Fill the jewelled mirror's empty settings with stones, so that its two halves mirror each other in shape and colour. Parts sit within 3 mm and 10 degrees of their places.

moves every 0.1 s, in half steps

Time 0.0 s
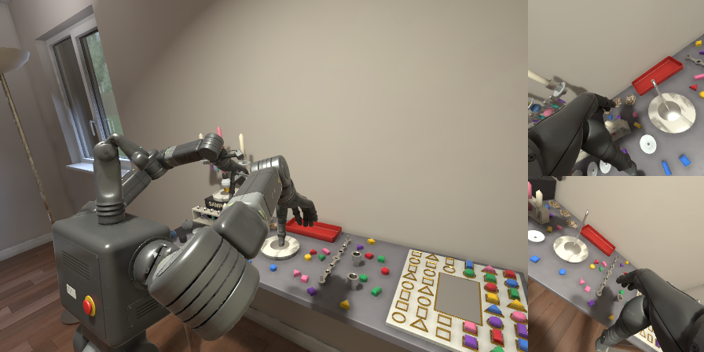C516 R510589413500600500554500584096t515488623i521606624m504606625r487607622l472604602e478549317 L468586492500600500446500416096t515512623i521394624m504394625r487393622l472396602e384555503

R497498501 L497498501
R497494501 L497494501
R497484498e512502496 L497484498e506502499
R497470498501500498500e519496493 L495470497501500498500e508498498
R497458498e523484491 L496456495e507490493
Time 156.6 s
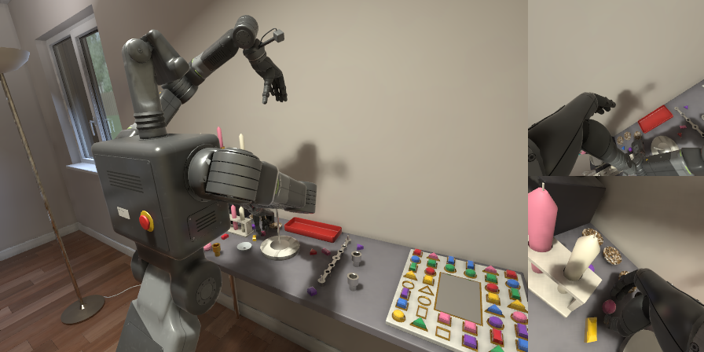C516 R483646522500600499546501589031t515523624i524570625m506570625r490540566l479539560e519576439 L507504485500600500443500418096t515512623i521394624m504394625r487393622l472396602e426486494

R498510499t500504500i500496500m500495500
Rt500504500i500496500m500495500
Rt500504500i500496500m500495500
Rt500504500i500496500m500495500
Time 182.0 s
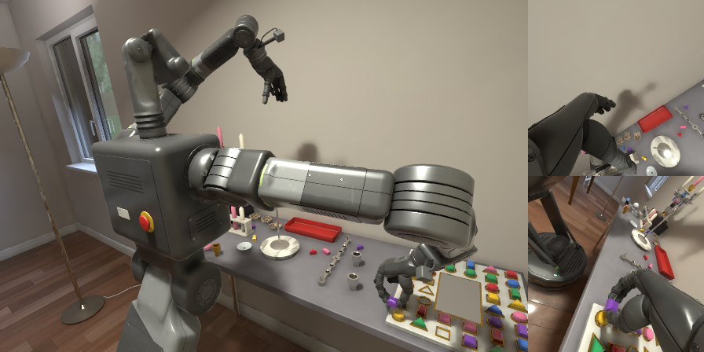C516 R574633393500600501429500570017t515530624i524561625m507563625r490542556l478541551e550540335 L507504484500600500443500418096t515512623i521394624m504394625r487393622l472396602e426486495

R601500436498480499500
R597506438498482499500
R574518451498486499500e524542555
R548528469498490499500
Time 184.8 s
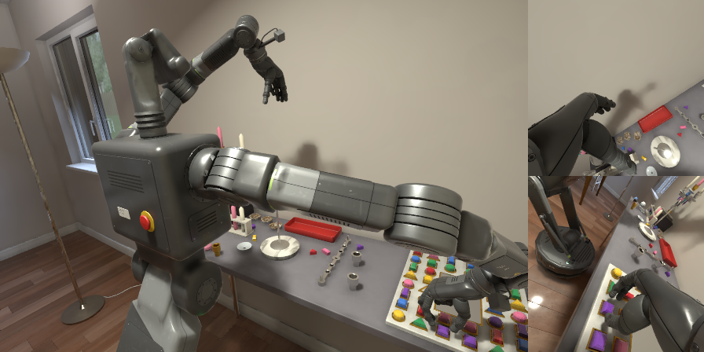C516 R594638380500600500425500566028t515525625i524567626m507570625r490543557l478541551e555550345 L508504485500600500443500418096t515512623i521394624m504394625r487393622l472396602e426486495

R461458546502504501500r500498504l500498504
R443472570500506500500r500499506l501499506
R431482585500508500500i499500500r500499505
R426490595500508500500t500501500r500499505l501499504
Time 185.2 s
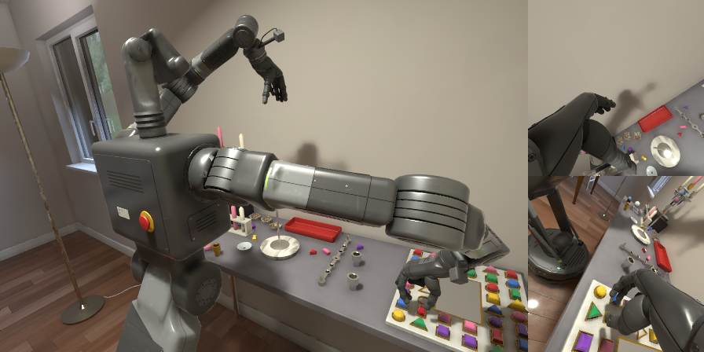C516 R584634394500600500428500570028t515525625i524568626m507568625r490541564l479539558e553545340 L507504485500600500443500418096t515512623i521394624m504394625r487393622l472396602e426486495

R423494595502508501500r500500502l500500502
R423494595502508501500r500500501l500500501
R423494595502508501500
R423496595500508500500
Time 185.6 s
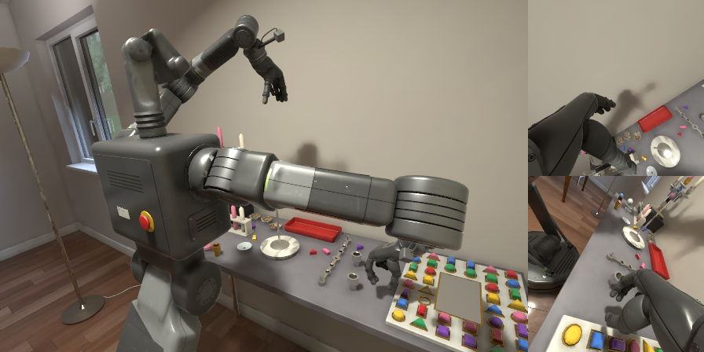C516 R569633413500600500432500573027t515526625i523568626m507568625r490540566l479539560e554545341 L507504485500600500443500418096t515512623i521394624m504394625r487393622l472396602e426486495

R422496594500508500500
R422496594500508500500e515516536
R425496593502506501500
R425498593502506501500
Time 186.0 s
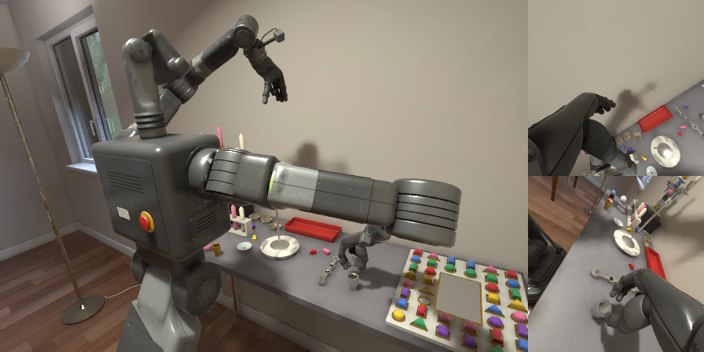C516 R556633429500600500435500576027t515526625i523568626m507568625r490540566l479539560e556548347 L507504485500600500443500418096t515512623i521394624m504394625r487393622l472396602e426486495

R428498589500508500500
R437500577
R451500558500506500500
R472502531
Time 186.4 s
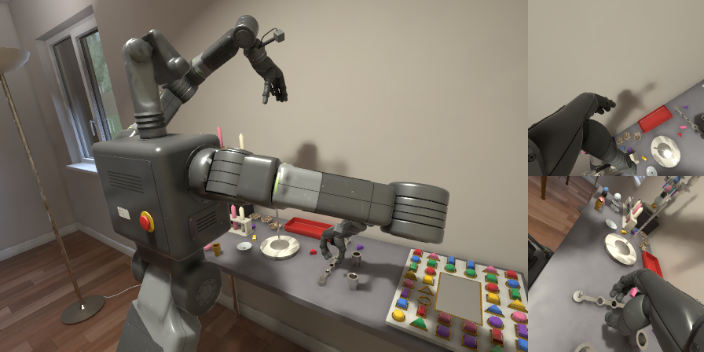C516 R544634445499600500439500579027t515526625i523568626m507568625r490540566l479539560e559553357 L507504485500600500443500418096t515512623i521394624m504394625r487393622l472396602e426486495

R486500512
hold
hold
hold
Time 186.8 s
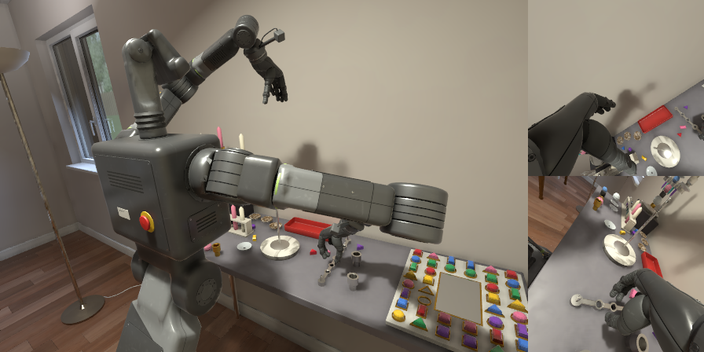C516 R543634445499600500439500579027t515526625i523568626m507568625r490540566l479539560e559554358 L508504484500600500443500418096t515512623i521394624m504394625r487393622l472396602e426486495

B502501505
B509501518
B519502536
B528503553
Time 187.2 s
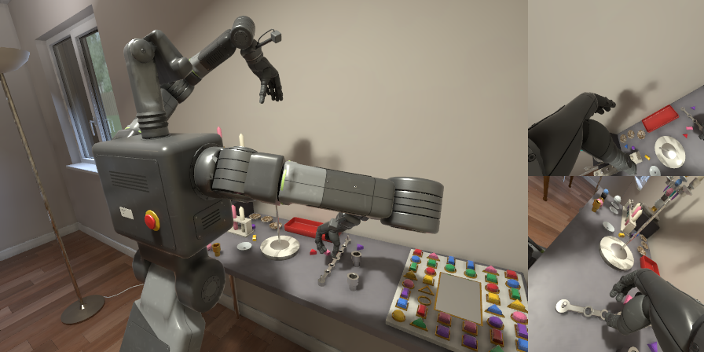C516 R542633452500600501435499576027t515526625i523568626m507568625r490540566l479539560e563554367 L504503489500600501447501415096t515512623i521394624m504394625r487393622l472396602e423486497

B533504562
B534504564
B530503556
B522502542
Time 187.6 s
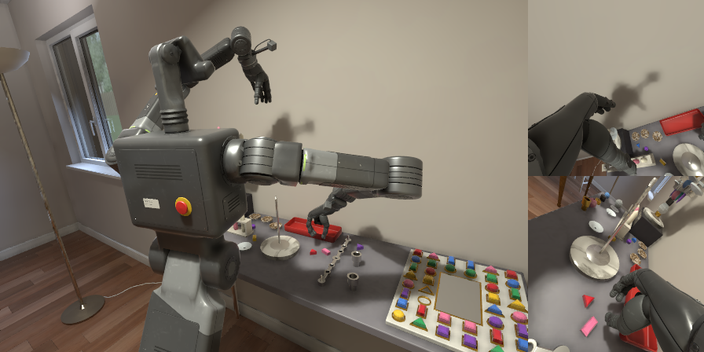C516 R539634488499600499422500562027t515526625i523568626m507568625r490540566l479539560e574554402 L495505518500600499464499407096t515512623i521394624m504394625r487393622l472396602e414486506

R495494491502500499500 B511501523
hold
hold
hold
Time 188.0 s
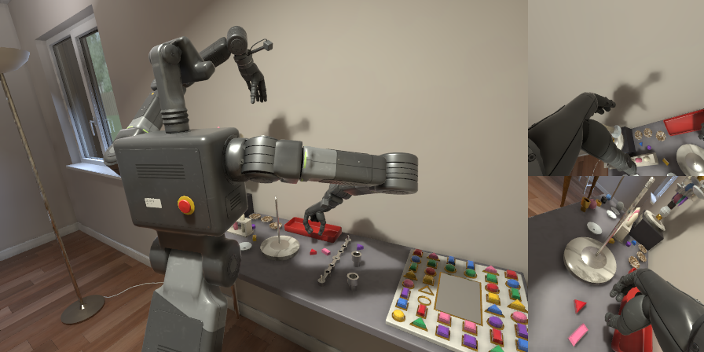C516 R537633489500600500420500561027t515526625i523568626m507568625r490540566l479539560e576553409 L493503517500600500466500406096t515512623i521394624m504394625r487393622l472396602e411485507

hold
R499500508
hold
hold
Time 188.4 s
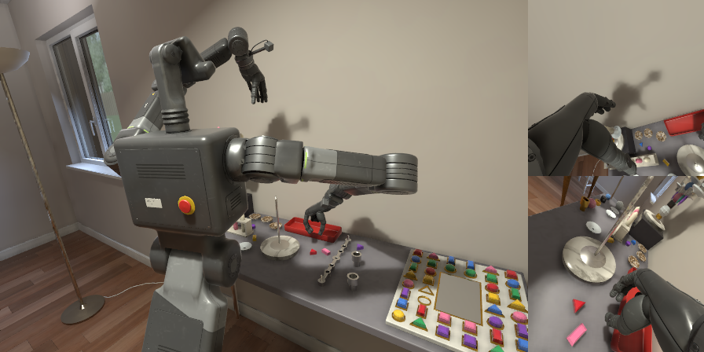C516 R538634491500600500420500561027t515526625i523568626m507568625r490540566l479539560e575554410 L493504520500600500466500406096t515512623i521394624m504394625r487393622l472396602e412486508

hold
hold
hold
hold
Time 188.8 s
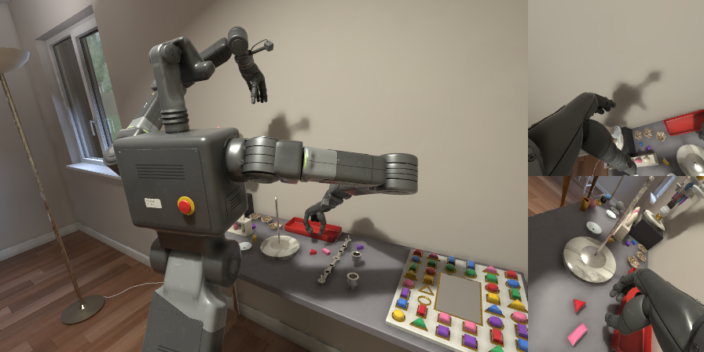C516 R538634490500600500420500561027t515526625i523568626m507568625r490540566l479539560e575554410 L493504519500600500466500406096t515512623i521394624m504394625r487393622l472396602e412486508

E490491
E468471
E442448
E428436
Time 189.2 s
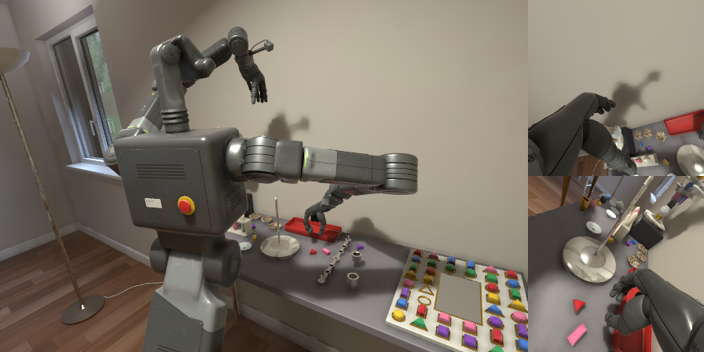C516 R538634490500600500420500561027t515526625i523568626m507568625r490540566l479539560e575554410 L493504519500600500466500406096t515512623i521394624m504394625r487393622l472396602e412486508

E438445
hold
hold
hold
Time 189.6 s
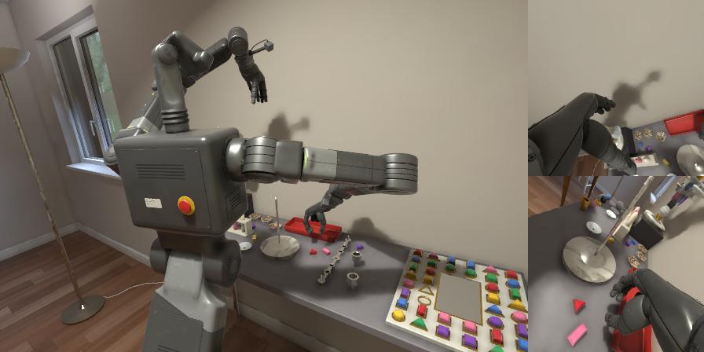C516 R538634490500600500420500561027t515526625i523568626m507568625r490540566l479539560e575554410 L493504519500600500466500406096t515512623i521394624m504394625r487393622l472396602e412486508

hold
hold
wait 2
R489490512t500497500i500502500m500503500
R478484529500498500500
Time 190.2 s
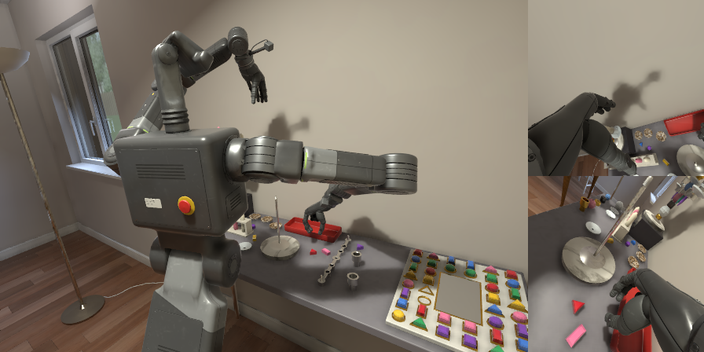C516 R537633491500600500420500561028t515525625i523569626m507568625r490540566l479539560e575554410 L493504519500600500466500406096t515512623i521394624m504394625r487393622l472396602e412486508

R459488554
R443498573499496497500
R427504586
R423504588500498500500
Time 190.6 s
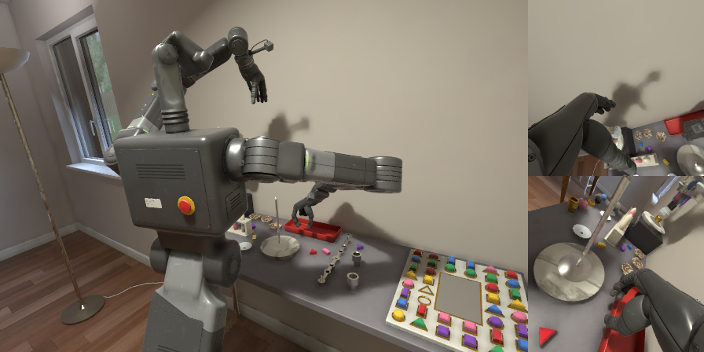C516 R526633506500600499419501559032t515523625i523570626m507571625r490540566l479539560e573558424 L493504519500600500466500406096t515512623i521394624m504394625r487393622l472396602e412486508

R417504587e467522599
R417504584
R412504580
R412502580
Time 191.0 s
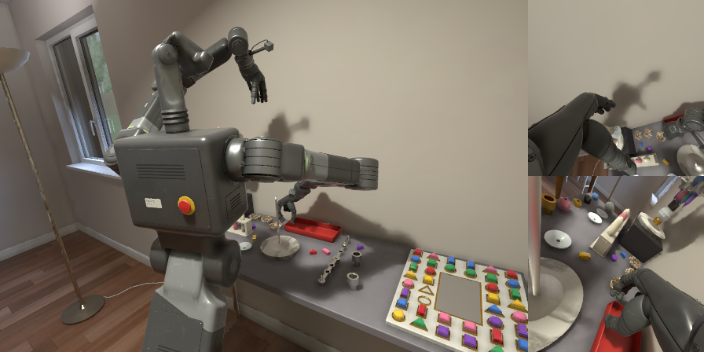C516 R510634522499600499419500559032t515523625i523570626m507571625r490540566l479539560e566563443 L493504519500600500466500406096t515512623i521394624m504394625r487393622l472396602e412486507

R412502576501502498500
R411502575501504498500e438510584
R406504571503506499500e433508581
R404504570503506499500e427508576
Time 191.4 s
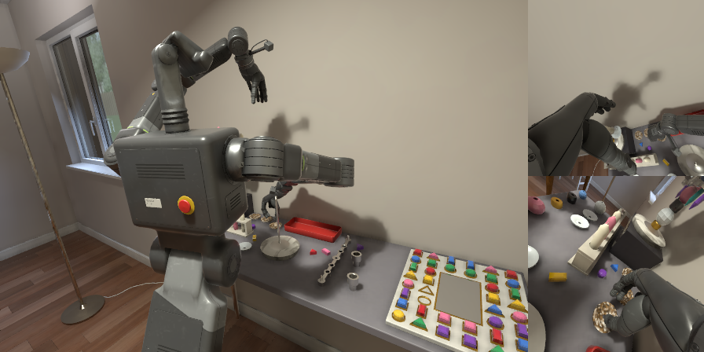C516 R492635537500600500421500561032t515523625i523570626m507571625r490540566l479539560e553565460 L493504519500600500466500406096t515512623i521394624m504394625r487393622l472396602e412486507

R403506565502508501500e422510573
R401506564500508500500
R400510558501510498500
R404516553501510498500
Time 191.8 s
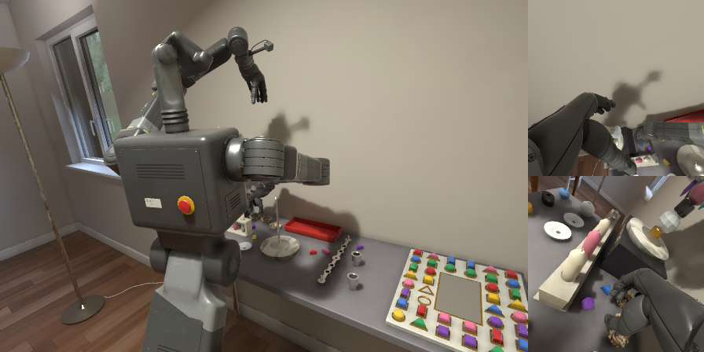C516 R476637548500600499424501564032t515523625i523570626m507571625r490540566l479539560e537567473 L493504519500600500466500406096t515512623i521394624m504394625r487393622l472396602e412486507

R424526538503510499500
R447530525502508501500
R476520510
hold
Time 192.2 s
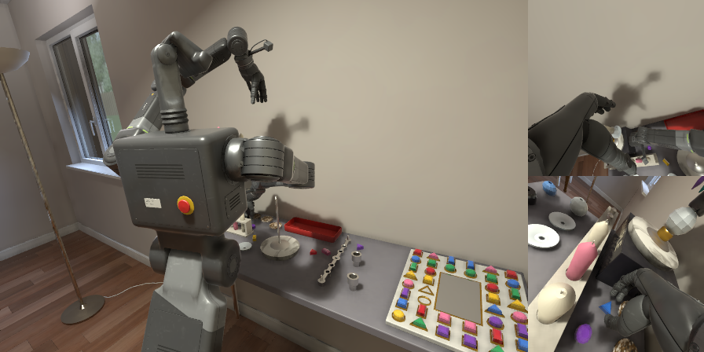C516 R465642554500600499427500569031t515523625i523570626m506568625r490540566l479539560e525571478 L493504519500600500466500406096t515512623i521394624m504394625r487393622l472396602e412486507

R496500499
Rm500504501
hold
R496504499m500505501
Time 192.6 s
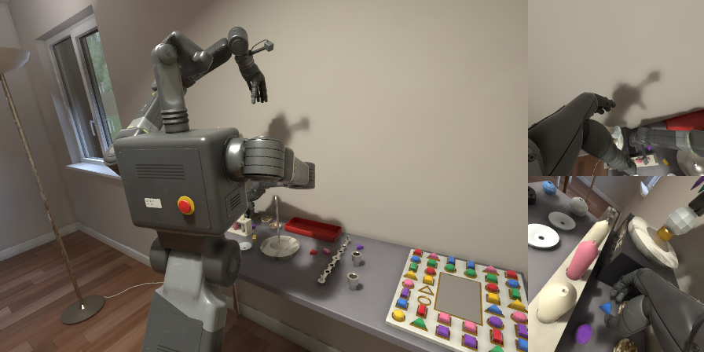C516 R465642554499600500427499569031t515523625i523570626m506569625r490540566l479539560e525571478 L493504519500600500466500406096t515512623i521394624m504394625r487393622l472396602e412486507

R493514500499498497500
R493522500
R491522499m500505500
R491516499m500506500
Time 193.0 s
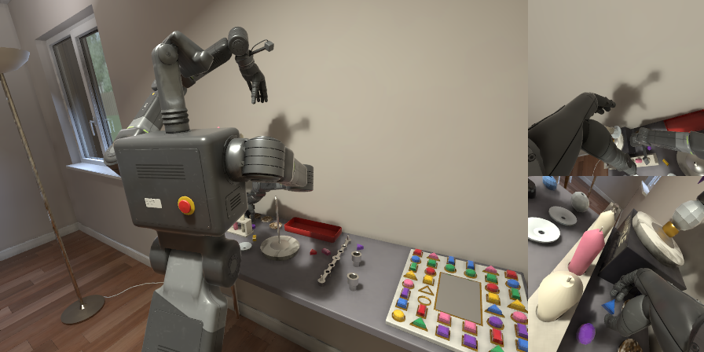C516 R465646555500600501427499569031t515523625i523570626m506569625r490540566l479539560e523573478 L493504519500600500466500406096t515512623i521394624m504394625r487393622l472396602e412486507

R491508499
hold
Rm500507501
Rm500508501
Rt500504500i500496500m500501501
R493500500498498496500t500506500i500494500m500496500
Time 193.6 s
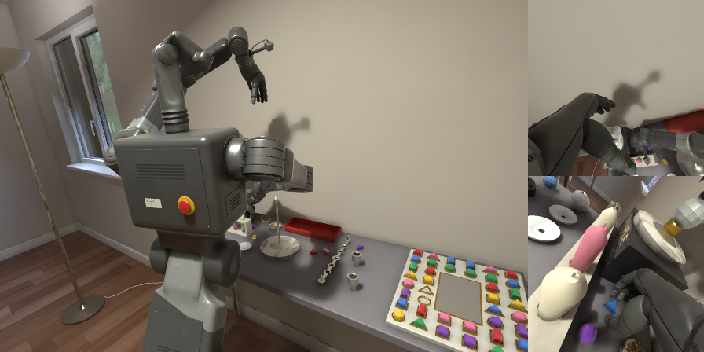C516 R465647554499600501427499569030t515524625i523569626m506569625r490540566l479539560e523574477 L493504519500600500466500406096t515512623i521394624m504394625r487393622l472396602e412486507

R493502500496498495500t500506500i500494500m500495500
Rt500505500i500494500m501495500
Rt500505500i500494500m501495500
Rt500505500i500493500m500495500
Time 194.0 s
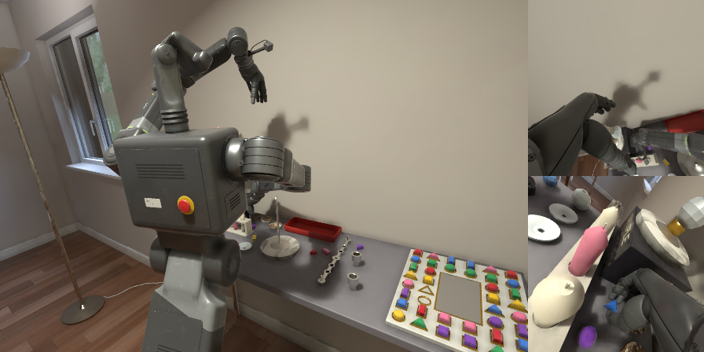C516 R464648555501600500427501568015t515531625i523561626m506561625r490540566l479539560e522574478 L493504519500600500466500406096t515512623i521394624m504394625r487393622l472396602e412486507

Rt500505500i500493500m500495500
Rt500500499i500498499m500495500
Rm500494500
Rm500494499
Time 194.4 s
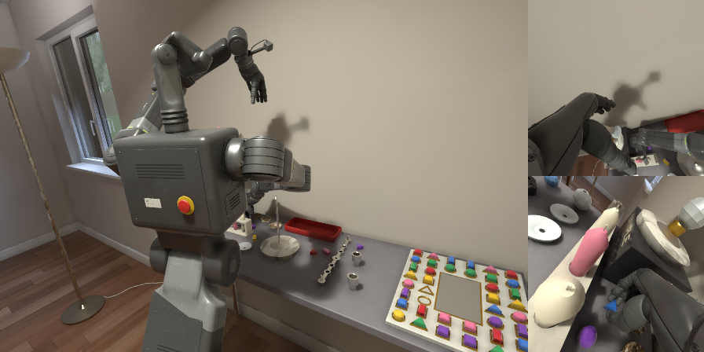C516 R464648555501600499427502568012t515530625i524558626m506557626r490540566l479539560e522573478 L493504519500600500466500406096t515512623i521394624m504394625r487393622l472396602e412486507

Rt501503500i500498500m500498499
Rt501509498i499496499m500498498r500500499l500500499
Rt501515496i499494498m499496497r500500497l500500497
R498498499t501515496i499493498m499494497l501500497
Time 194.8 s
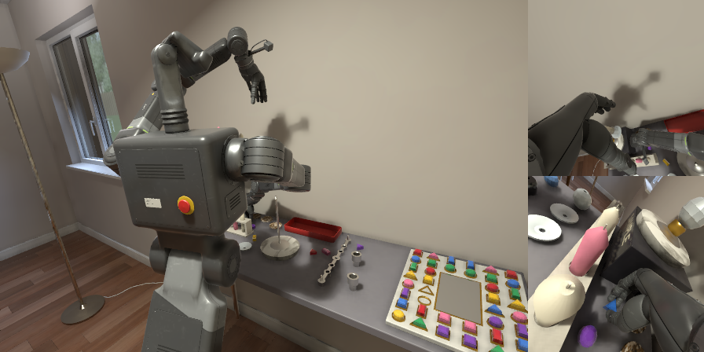C516 R464648555501600499427502568010t515531624i524558626m506556625r490540565l478539558e522573478 L493504519500600500466500406096t515512623i521394624m504394625r487393622l472396602e412486507

R499494497t501511497i499494498m500495498r500500497
R504478493500498500500r500500497l501501498
R516460487500496500500l501501498e534474499
R539456471500490500500r500500497l500500498
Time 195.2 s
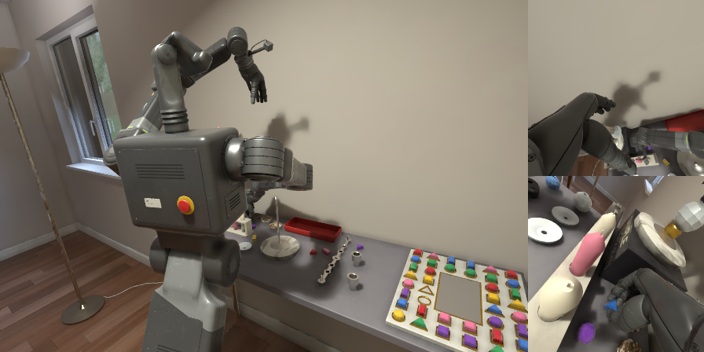C516 R465644554502600499426502567009t515533624i524558626m506555625r490540561l479540555e525571478 L493504519500600500466500406096t515512623i521394624m504394625r487393622l472396602e412486507

R565462450500484500500l500500498
R585472432500478500500t501511497i498492497r500501497l500500498
R593476423500476500500t501512496m499495497l500501498
R594482419499476502500t501514496i498491497m499494497l500501498e591488433
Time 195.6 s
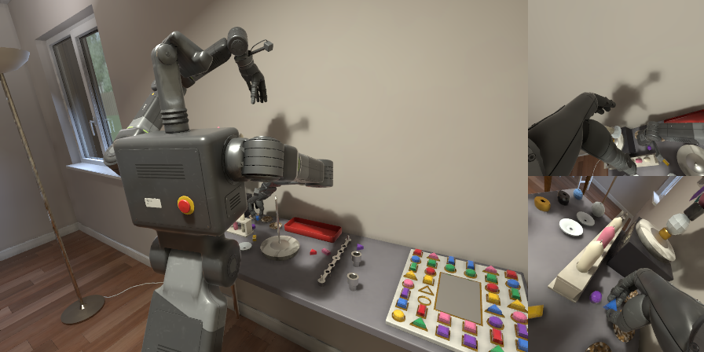C516 R480638543502600500418502557009t515532624i524557626m506555625r490541558l479540553e542568469 L493504519500600500466500406096t515512623i521394624m504394625r487393622l472396602e412486507

R593486416497476501500r499501498
R590488416497476501500l500501499
R590488414498478499500r500501499
R588492412500478500500
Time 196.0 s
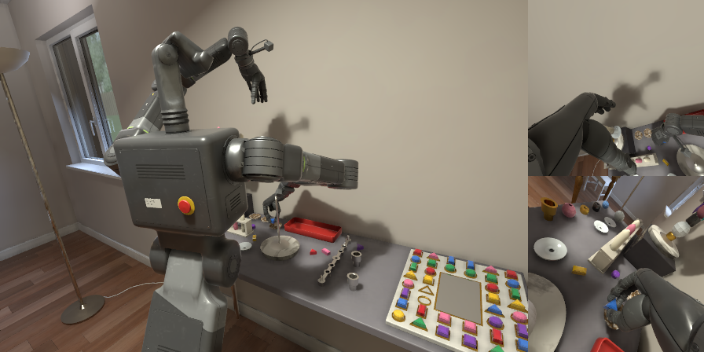C516 R498636527502600500410502544008t515533624i524557626m506555625r490542556l478542551e557566455 L493504519500600500466500406096t515512623i521394624m504394625r487393622l472396602e412486507

R588492412500480500500e557484416
R587492411499480502500e550480418
R587492411497482501500
R585494410498482499500
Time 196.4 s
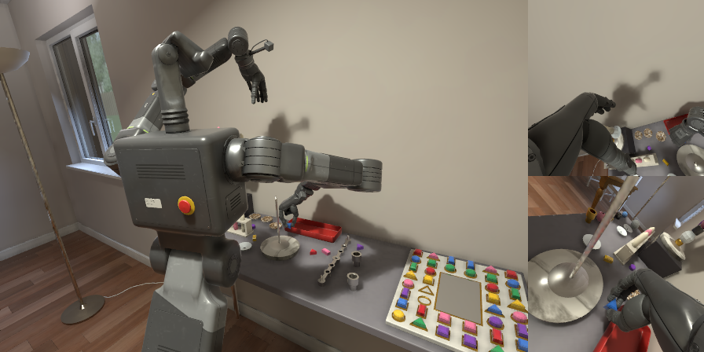C516 R515635509501600500405501532008t515533624i524557626m506555625r490542556l478542551e568563438 L493504519500600500466500406096t515512623i521394624m504394625r487393622l472396602e412486507

R585492410498484499500
R582494411498484499500
R585494410500486500500
R583494409500486500500e518470420
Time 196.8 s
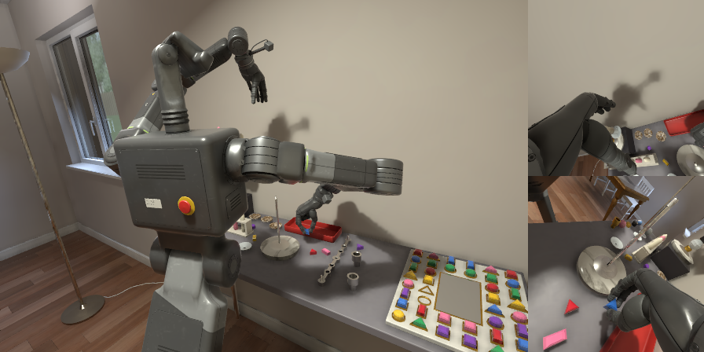C516 R530634494502600500403502523008t515533624i524557626m506555625r490542556l478542551e574559421 L493504519500600500466500406096t515512623i521394624m504394625r487393622l472396602e412486507

R586494408498488499500t501511497i498492497m500496499r499501499e515462421
R582494411498488499500t501510497m500497499
R583496409498490499500t501509497i498493497
R583496409499490502500
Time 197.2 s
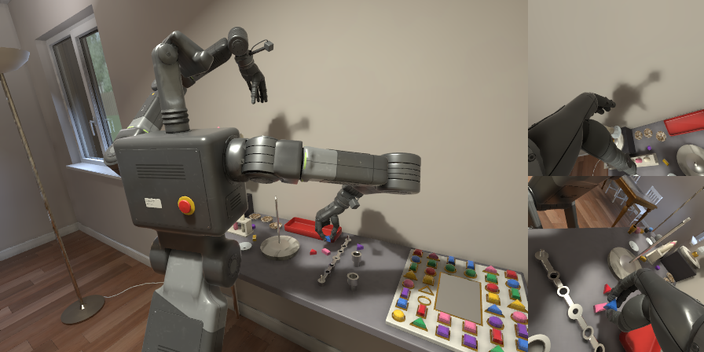C516 R549633475502600501401502514008t514532624i524557625m506555625r490543556l478542551e576552406 L493504519500600500466500406096t515512623i521394624m504394625r487393622l472396602e412486508

R584496407499490502500
R582496411498492499500t501511497
R584496407498494499500t501510498m500498499
R582498411498496499500t501511497m500497499
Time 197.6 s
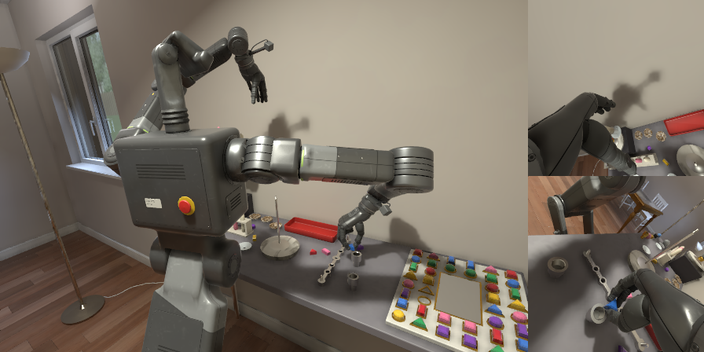C516 R566633457501600500400501508009t514532624i524557625m506555625r490543556l478542551e575546394 L493504519500600500466500406096t515512623i521394624m504394625r487393622l472396602e411486508

R583498409500496500500t501510498
R582500411t501511497
R584500407
R583502409
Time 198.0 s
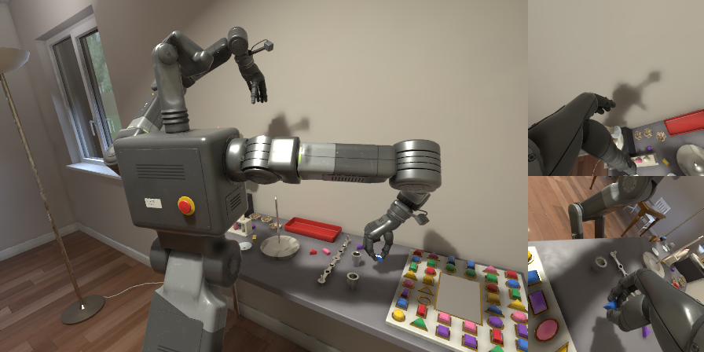C516 R582633439501600501400501507009t514532624i524557625m506555626r490543556l478542551e574542387 L493504519500600500466500406096t515512623i521394624m504394625r487393622l472396602e411486508

R582504411498500499500
R582508411498502499500
R576510416
R549508446
